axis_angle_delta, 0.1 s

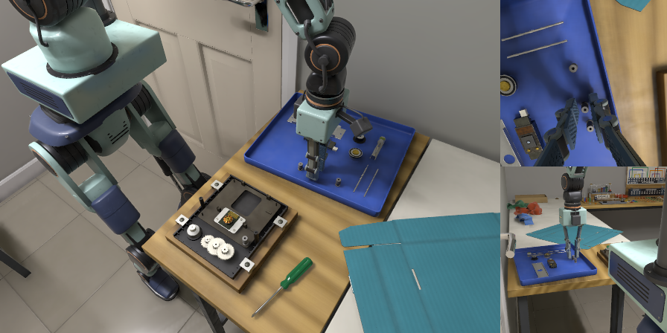R 536 118 33, 1 0 -100, 1 -100 0, 19. Base. Camera 701 -335 585, -39 52 -75, 84 54 -6

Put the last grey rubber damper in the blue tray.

position: 0.0 -0.1 1.0; rotation: -0.70 0.70 -0.15 0.1
base: 0.0 0.0 0.0
